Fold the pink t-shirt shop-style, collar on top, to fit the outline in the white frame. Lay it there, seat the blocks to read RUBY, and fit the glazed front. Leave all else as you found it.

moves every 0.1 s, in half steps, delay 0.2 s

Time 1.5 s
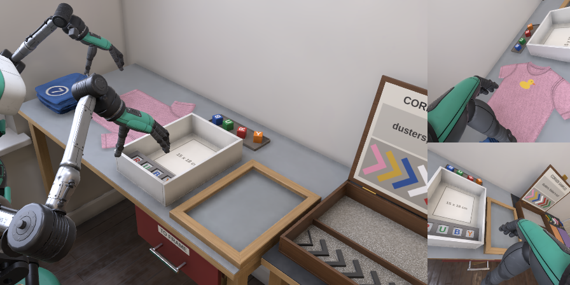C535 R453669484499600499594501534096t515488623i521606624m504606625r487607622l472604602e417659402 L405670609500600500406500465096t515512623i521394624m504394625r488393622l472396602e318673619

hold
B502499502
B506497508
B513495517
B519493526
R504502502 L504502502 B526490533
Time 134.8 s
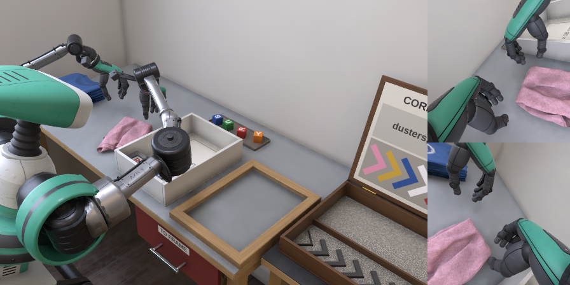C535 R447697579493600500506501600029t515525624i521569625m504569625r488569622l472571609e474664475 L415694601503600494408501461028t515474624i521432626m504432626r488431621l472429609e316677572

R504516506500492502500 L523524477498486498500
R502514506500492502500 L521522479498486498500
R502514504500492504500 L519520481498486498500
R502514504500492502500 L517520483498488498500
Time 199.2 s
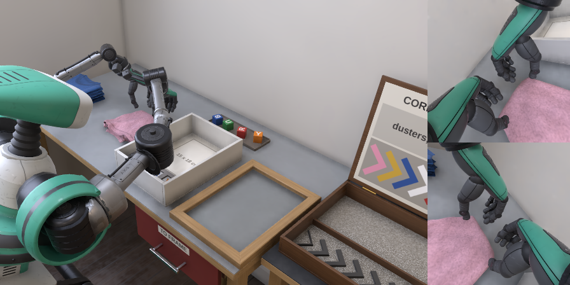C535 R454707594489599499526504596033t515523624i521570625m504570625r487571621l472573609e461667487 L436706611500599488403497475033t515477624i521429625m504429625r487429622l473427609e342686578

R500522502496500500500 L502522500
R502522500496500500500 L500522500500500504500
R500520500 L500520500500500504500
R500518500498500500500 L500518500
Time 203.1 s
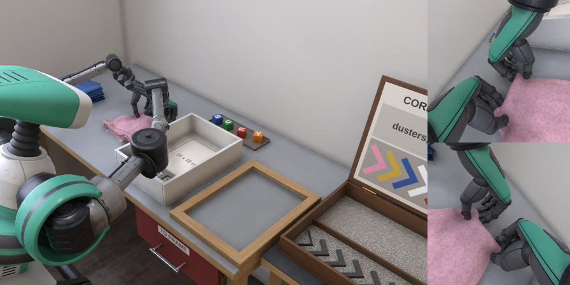C535 R454717594488599496526507596007t515535625i521557627m504557625r487559621l472557609e458672488 L436716611494599487404491475017t515475625i521443626m504444626r487446622l472443609e343689577

Rt500508499i500490497m500495500r500495500l500495500 Li500507499m500506500r500505500l500505500
R500508498t500503499i500496499m500496500r500495500l500495500 Li499507498m500506499l500505500
Rm500495500r500495500 Lt501488498i499508497m500503498
Rm500495500r500495500 Lt502472492i498514494m501506496
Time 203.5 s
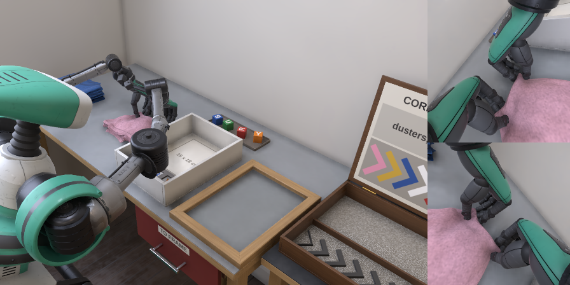C535 R454717594488599496526507596004t516535626i522555627m504553625r487552621l472551609e458672488 L436716611494599487404491475012t515476625i522449626m504450626r487453622l472449609e343689577

Rm500495500 Lt504460484i497520490m501510494
Rt501519494i498488496m500498498 Lt505461482i497520489m501510494
Rt503534486i497480492m501495496 Li497521489m500511494
Rt505543477i497474488m501492494
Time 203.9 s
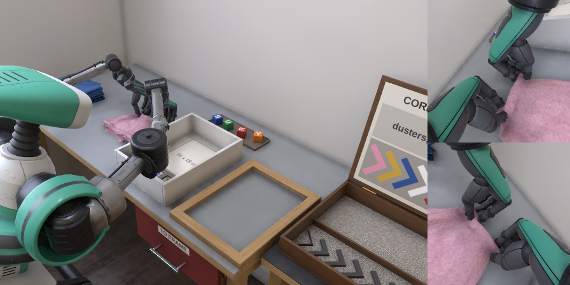C535 R454717594488599496526507596002t516535625i522554627m504549625r487548621l472549609e458672488 L436716611494599487404491475002t516467623i522451625m506451625r487453622l472451609e343689577

R500508500r500499500 Lt504464482
Rt505537479m500494497 Lt504463482i496523488
R502510500 Lm497512494
hold
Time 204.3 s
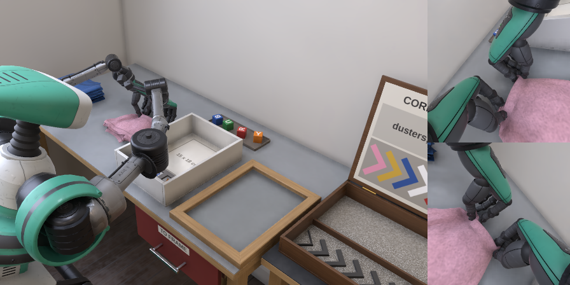C535 R453717594488599496526507596000t513542624i522555627m504546622r487547621l472549609e458672488 L436716611494599487404491475001t516467623i522451625m508451625r487453622l472451609e343689577

Rt507537479i496472487m501494497 L500512502t504463482m499514493
Lt505463482
hold
Rm502494497 L500510500
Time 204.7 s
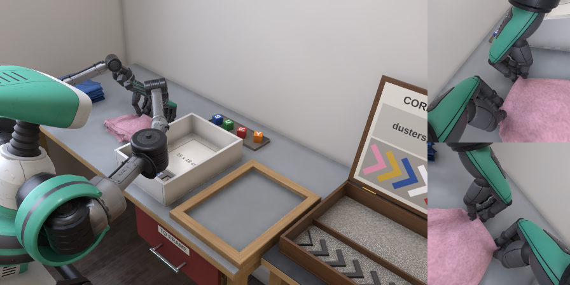C535 R453717594488599496526507596000t513542624i522555627m503545623r487547621l472549609e458672488 L436716611494599488404491475000t515465623i522451625m503452626r487453622l472451609e343689577

hold
Lt505463481
hold
hold
hold
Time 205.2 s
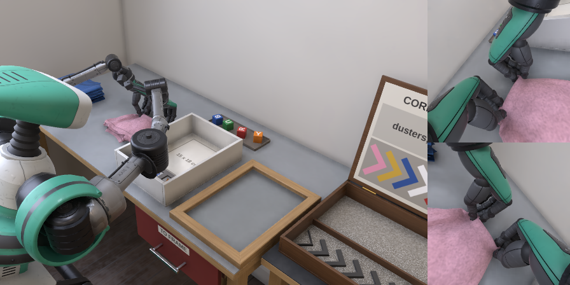C535 R453717594488599496526507596000t514542624i523555627m505546623r487547621l472549609e459672488 L436716611494599488404491475000t516464623i522450626m503452626r487453622l472451609e343689577

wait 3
R502502500 L500502502
R502494500 L498494500500500498500
R502482498 L498486500
R500472496 L494476498500500496500
R498466494502500498500 L494468496502500496500
R498468494504500498500t505531484i496475489m500495497 L492468496502500496500
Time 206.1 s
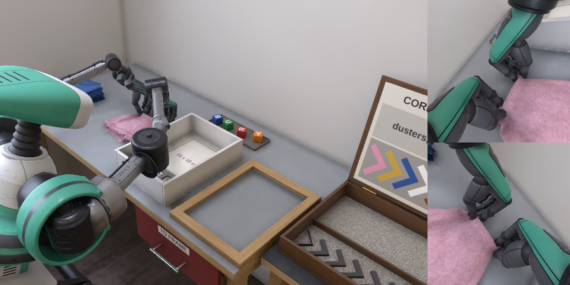C535 R454715594488599495526508596000t514542624i523555627m505546623r487547621l472549609e459671488 L436714611495599487404492475000t516464623i522450626m503453625r487453622l472451609e342688577

R498468492t504524490i497480492m500497499 L492468496
R496468492504500500500t503518493i497483493m500498499 L492468494500500496500
R493466490m500498499 L492466492
R491468490504500500500t505521492i501480493 L489470491502500496500
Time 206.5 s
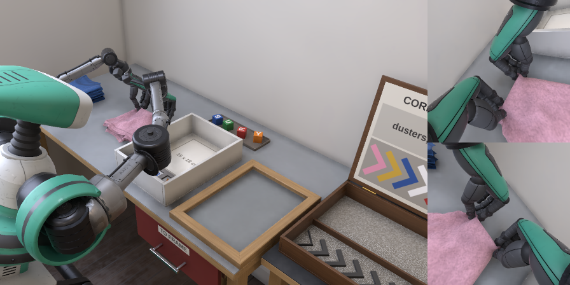C535 R453709593489599497527506596000t512542624i519556627m504546624r487547621l472549609e461667486 L434708610498599488403495475000t516464623i522450626m504453625r487453622l472451609e341687578

R491470488504500500500t504519493i499481493 L489472491502500496500
R489474489504500500500m501498499 L489476489500500496500
R489478489504500498500t503522491i495482493m501497499 L489478491500500496500
R491482490t503526489i495480492m501496499 L491482490
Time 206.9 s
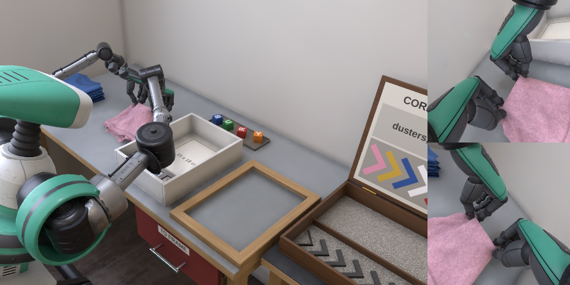C535 R451703591489599500527503596000t515541625i525555627m504546623r487547621l472549609e464664484 L433702608501599489403498475000t516464623i522450626m504453625r487453622l472451609e338685577

R494488494t502519492i495482493m500497499 L494490494
hold
hold
hold
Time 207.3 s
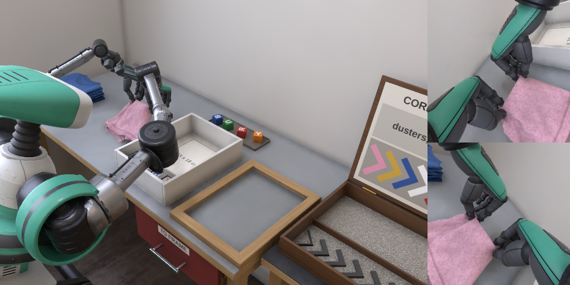C535 R450699589491600502527501596000t513542624i521557627m504546624r487547621l472549609e465663483 L431699607503599489403500475000t516464623i522450626m504453625r487453622l472451609e336685577

hold
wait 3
R498492496 L496492496
R494484492502500500500 L494484492502500498500
R489476489 L489476491
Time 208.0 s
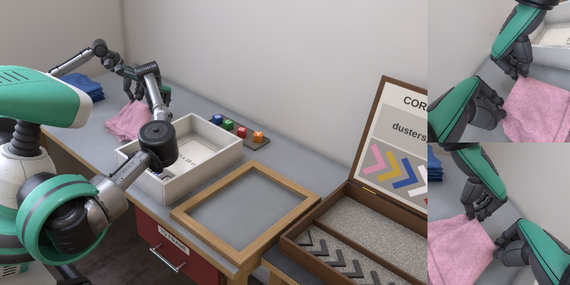C535 R450699589490600501527501596000t513542624i520557627m504546624r487547621l472549609e465663483 L431699607502599489403500475000t516464623i522450626m504453625r487453622l472451609e336685577

R487474489504498500500 L489474489
R487472489 L489472489500500498500
R489470489504500500500 L489470489
R487468489 L487466489500500498500
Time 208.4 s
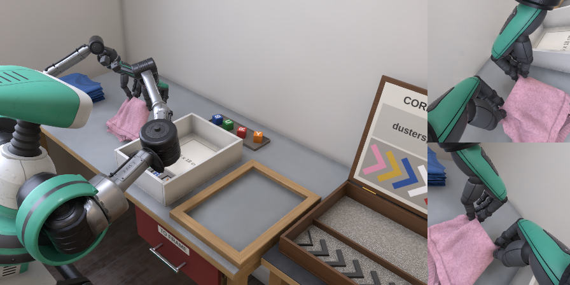C535 R447694587490599504526499597000t513542624i520557627m504546624r487547621l472549609e467661481 L429694605504599490403501475000t516464623i522450626m504453625r487453622l472451609e335684577

R487464489504500500500 L487464487502500496500
R487462489 L489462487e488484499
R491460488504500500500 L491462488502500498500
R493460490504500500500 L493458490502500498500
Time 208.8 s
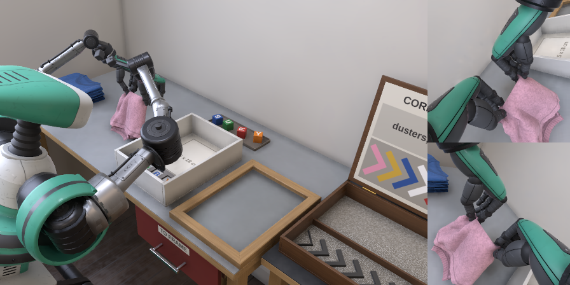C535 R445688585491599506526497596000t513542624i520557627m504546624r487547621l472549609e467657479 L427687602506599491403504474000t516464623i522450626m504453625r487453622l472451609e333682577

R497458490504500500500 L494458492500500496500
R498458492 L496456494500500496500
R498456494504500500500 L498456494500500496500
R496456496 L498454494
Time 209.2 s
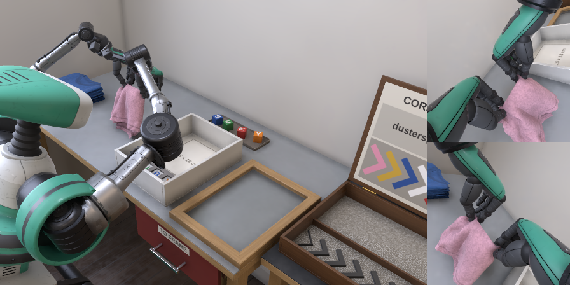C535 R444679584491599508526494596000t513542624i520557627m504546624r487547621l472549609e468654478 L426678601509599491404506474000t516464623i522450626m504453625r487453622l472451609e333679577

R498454494504500498500 L498454496502500496500
R498454494504500498500 L498454498
R500454496 L498456496502500496500
R500458496504500500500 L500456496
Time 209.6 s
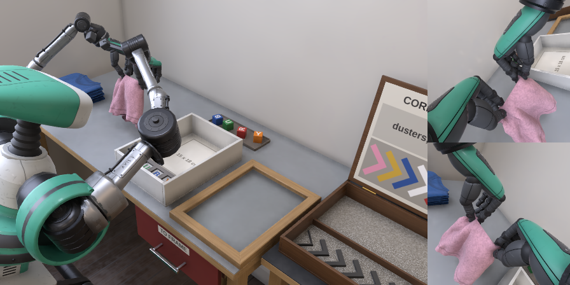C535 R444670583492599511526491596000t513542624i520557627m504546624r487547621l472549609e466650477 L426669600511599492404509474000t516464623i522450626m504453625r487453622l472451609e336676578

R502458496 L500458496502500496500
R504460496504500500500 L502458496
R506462496 L506460498
R508464498502500498500 L508464498500500498500
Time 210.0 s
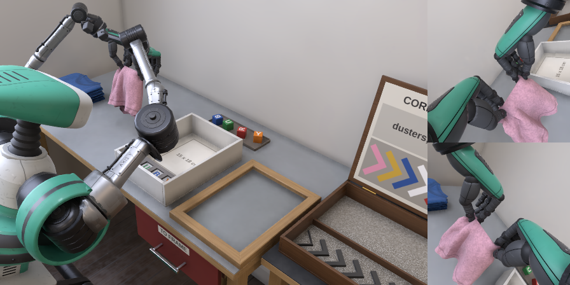C535 R444662583492599513526489596000t513542624i520557627m504547624r487547621l472549609e465647477 L426661599514599493404511475000t516464623i522450626m504453625r487453622l472451609e339673578

R510468497502500498500 L510466497
R510470499504500500500 L510468499502500498500
R510472497e496484494 L510472499502500498500
R510474499502500500500e490478495 L510476497
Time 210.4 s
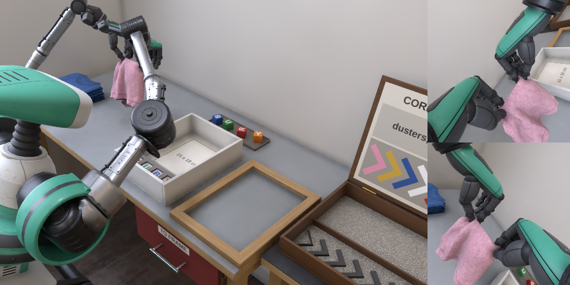C535 R446655582493599515526487596000t513542624i520557627m504547624r487547621l472549609e463644476 L428654599515599493404512475000t516464623i522450626m504453625r487453622l472451609e344670578

R508478500e492484492 L508478498500500498500
R504488500e494492498 L504486500
hold
hold
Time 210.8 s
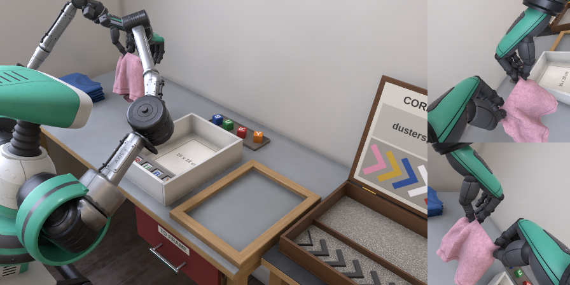C535 R448651582493598516526486596000t513542624i520557627m504547624r487547621l472549609e462641475 L430650599516599493404514475000t516464623i522450626m504453625r487453622l472451609e347668578

hold
R500498498
hold
hold
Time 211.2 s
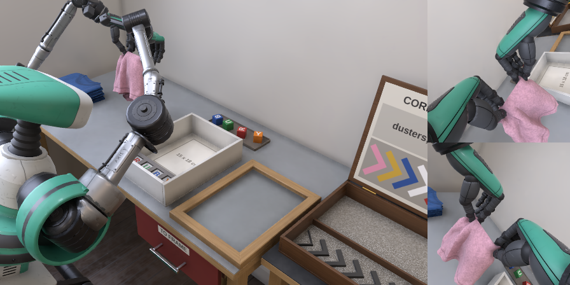C535 R447651582493598516526486596000t513542624i520557627m504547624r487547621l472549609e462641475 L430650599516599493404514475000t516464623i522450626m504453625r487453622l472451609e347668578

hold
hold
hold
hold
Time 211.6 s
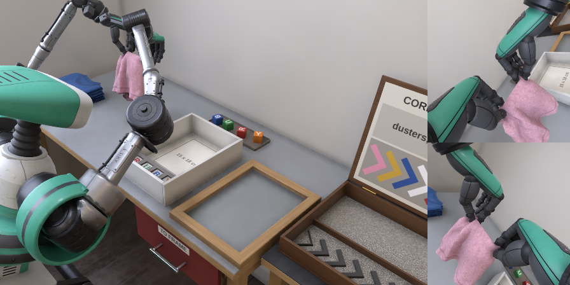C535 R448651582493598516526486596000t513542624i520557627m504547624r487547621l472549609e462641475 L430650599516599493404514475000t516464623i522450626m504453625r487453622l472451609e347668578

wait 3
R510498497504500500500 L508498498502500498500
R520498495506502498500 L518498495502498496500
R528498495506502498500 L526498495502498494500
R530496494506502498500 L530498494502498492500e504498500
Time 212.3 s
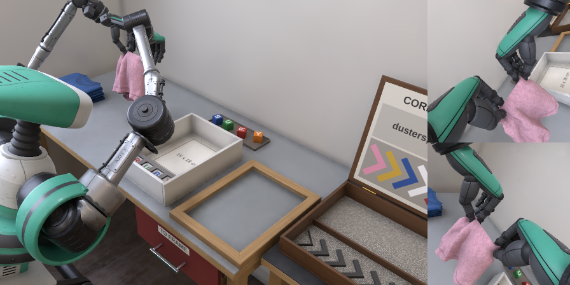C535 R449651582494598518526484595000t513542624i520557627m504547624r487547621l472549609e464641474 L431650599517598494405515474000t516464623i522450626m504453625r487453622l472451609e347668578

R530496494506502498500 L530498494502498492500
R532496492508502498500 L532498492502498492500
R536498490508502498500 L534498492502498492500
R540498490508502498500 L538498492504498492500
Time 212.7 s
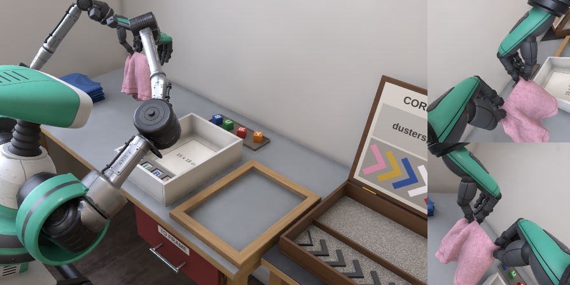C535 R455650581496597522527480594000t513542624i520557627m504547625r487547621l472549609e467642471 L438649598522597496406520473000t516463623i522450626m503453625r487453622l472451609e349668578

R542498492510504497500 L540498492503498490500
R542498492510504497500 L540498490503498490500
R542498490510502497500 L540498490503496490500
R543496488510502497500 L541498488503496490500
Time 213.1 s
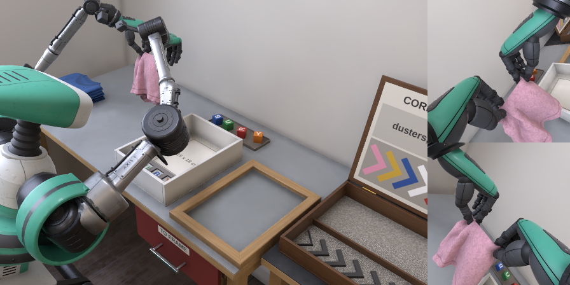C535 R464650580498596528529473592000t513542624i520557627m504547625r487547621l472549609e473643467 L446649597528596498408527473000t516463623i522450626m503453625r487453622l472451609e352669578

R545498488510504497500 L545500488503498490500
R545500488510504497500 L545500488503498490500
R547500488512502495500 L545500488503496488500
R547498486512502495500 L545500488503496488500
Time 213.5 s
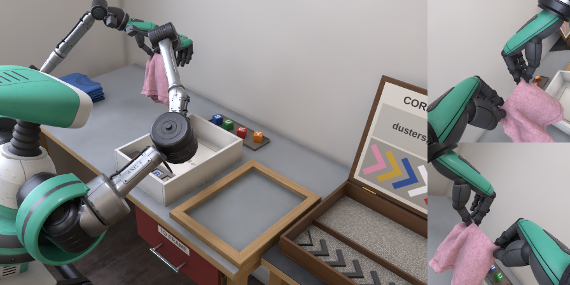C535 R473650577500594535530467589000t513542624i520557627m504547625r487547621l472549609e478646462 L455649594534594501410533471000t516463623i522450626m503453625r487453622l472451609e356670578

R547498486510504495500 L545500486503498488500
R547500486510504497500 L547498486503498490500
R547502486510502497500 L547500486503498490500
R549502485510502497500 L547502486503496490500
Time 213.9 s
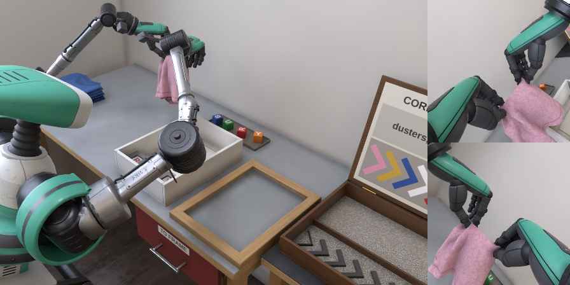C535 R483650575504591541531459586000t513542624i520557627m504547625r487547621l472549609e482648456 L465649592541591504414541470000t516463623i522450626m503453625r487453622l472451609e361671577

R547502486508502498500 L545504486501496490500
R547502486508502496500 L545504484504498492500e520500495
R545502484510502495500 L545504484504498492500
R545506484510504497500 L543506484503498490500
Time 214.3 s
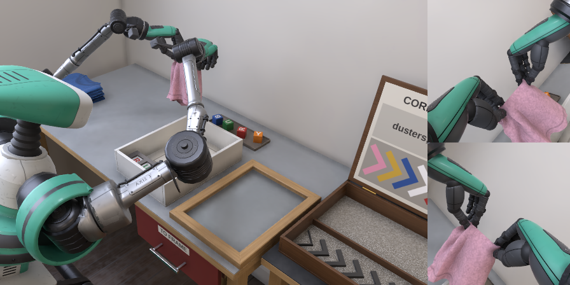C535 R492651572506588547531454583000t513542624i520557627m504547625r487547621l472549609e486651451 L475650590547588506417546470000t516463623i522449626m503453625r487453622l472451609e366672576

R545506484508504498500 L543506484503498490500
R543506486508502498500 L541508486504498492500
R541506484508502498500 L541506486504498492500
R539508484508502498500 L539506484502498492500
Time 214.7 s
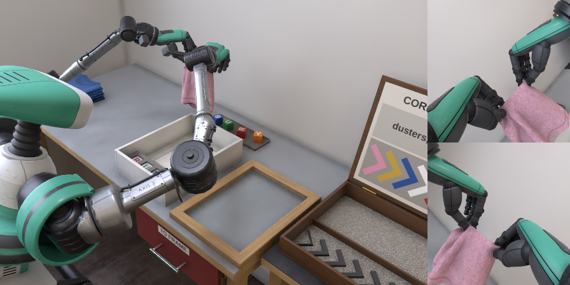C535 R502652569509585552531448580000t513542624i520557627m504547625r487547621l472549609e489655447 L484651587552585509420552470000t516463623i522449626m503453625r487453622l472451609e371673574

R537508484508502496500 L537506484502498492500
R537506486508502496500 L535508486504498492500
R533506486508502498500 L533508486504498492500
R533508486506502498500 L531506486504498494500
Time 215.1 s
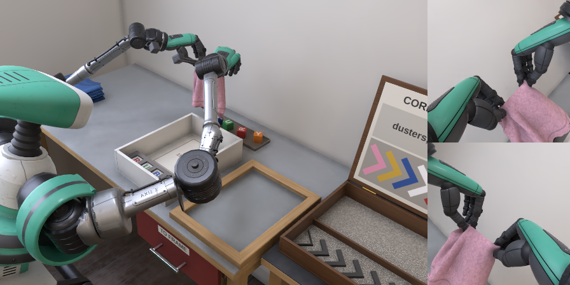C535 R509654567512582556531443576000t513542624i520557627m504547625r487547621l472549609e491658442 L492653584556582511423556470000t516463623i522449626m503453626r487453622l472451609e376674573

R529508486506502498500 L529506486502498494500
R527506489506502498500 L527506487502498494500
R524506491 L523508489502498494500
R522504491504502500500 L520504491
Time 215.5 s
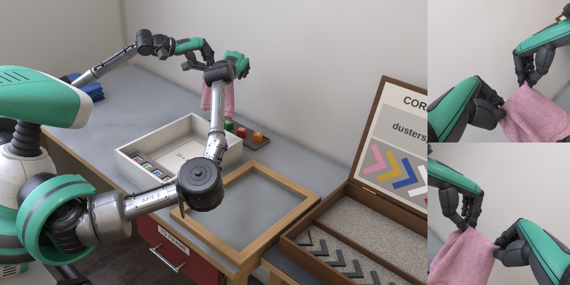C535 R516655564514579559531440573000t513542624i520557627m504547625r487547621l472549609e492661439 L498654581559580513426560470000t516463623i522449626m503453626r487453622l472451609e380675571

R514502493 L512502495
L504498496500500498500
hold
hold
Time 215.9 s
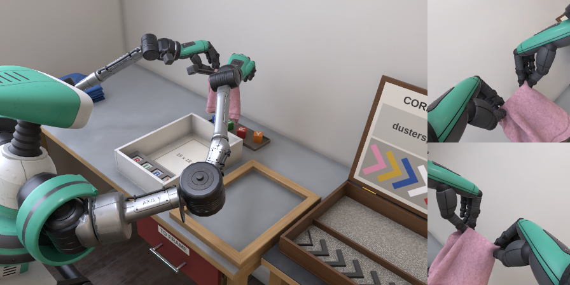C535 R519656563515578561532438572000t513542624i520557627m504547625r487547621l472549609e493662438 L501655580560578514427561470000t516463623i522449626m503453626r487453622l472451609e382676570

hold
hold
hold
hold
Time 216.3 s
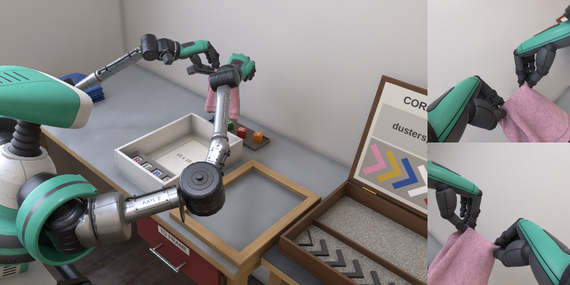C535 R519656563515578560532438572000t513542624i520557627m504547625r487547621l472549609e493662438 L501655580561578514428562470000t516463623i522449626m503453626r487453622l472451609e381676570

hold
hold
hold
hold
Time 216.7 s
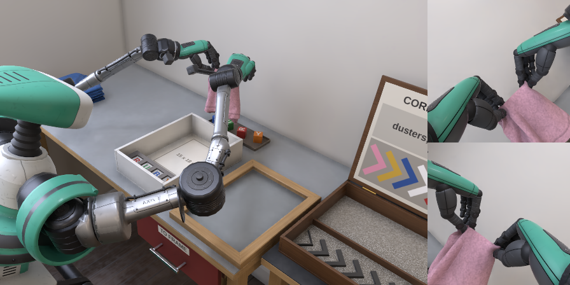C535 R519656563515578560531438572000t513542624i520557627m504547625r487547621l472549609e493662438 L501655580561578514428562470000t516463623i522449626m503453626r487453622l472451609e381676570

hold
hold
R506502506 L506502506
R511504511 L513504513
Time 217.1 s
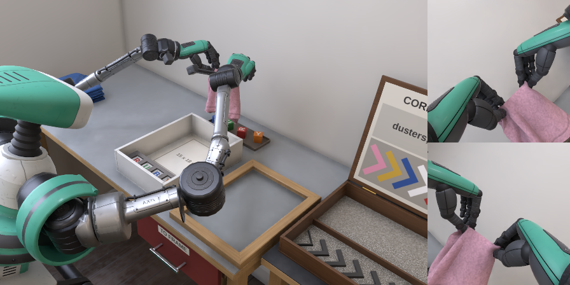C535 R519656563515578560531438572000t513542624i520557627m504547625r487547621l472549609e493662438 L501655580561578514428562470000t516463623i522449626m503453626r487453622l472451609e381676570

R515508515 L517508517e508492496
R517510515 L515510517
R515512515 L515510515
R515512515 L515512515
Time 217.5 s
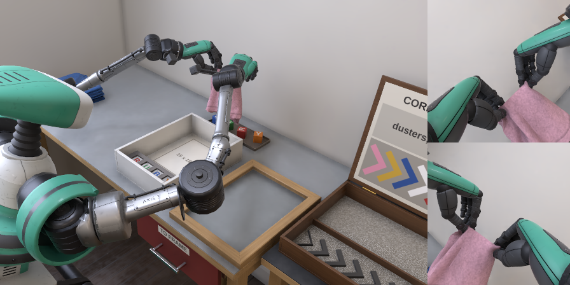C535 R522658566514578560531438572000t513542624i520557627m504547625r487547621l472549609e492662441 L504656583561578514427562470000t516463623i522449626m503453626r487453622l472451609e383675569

R515514515 L515514515
R513516513 L513516515
R509518510500500498500t505521492i500479493 L511518511
R506520506t504519493i500480493 L508518506
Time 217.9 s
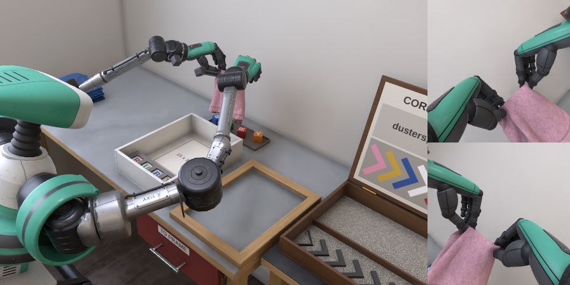C535 R525661569515578560531438572000t513542624i520557627m504547625r487547621l472549609e492664444 L507659587561578514427562470000t516463623i522449626m503453626r487453622l472451609e385676568

R502522502e502504498 L502524502
R500528500e501506490 L498528500
R498530498t503520492 L496532498
R496532496 L496530494
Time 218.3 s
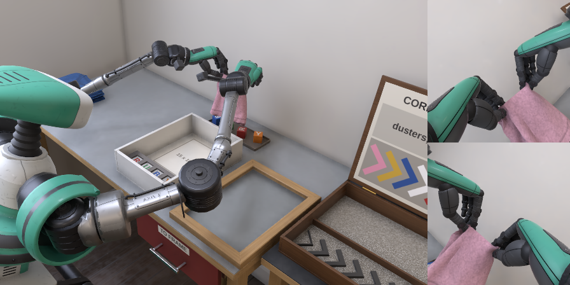C535 R526666570515578560531438572000t514542625i524555627m504546624r487547621l472549609e492665444 L508665588561578514427562470000t516463623i522449626m503453626r487453622l472451609e385678568

R493530490 L494530492
R489522489 L489524491
R481516483 L483518485
R477514475 L477514477
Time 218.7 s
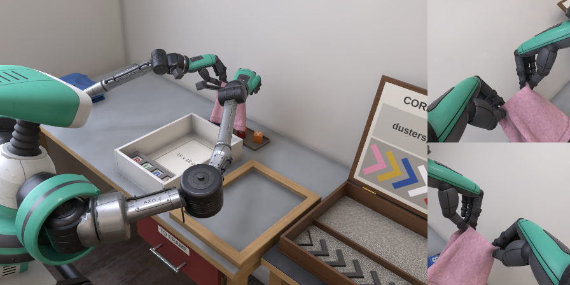C535 R524671568515578560531438572000t514542625i524555627m504546624r487547621l472549609e493667441 L507670586561578514428562470000t516463623i522449626m503453626r487453622l472451609e382682569

R475512473 L473512473
R475512473t504522491i496481493m501497498 L473514473
R475514475t503520492i496482493 L473514475500500502500
R475514475498498502500 L475514475
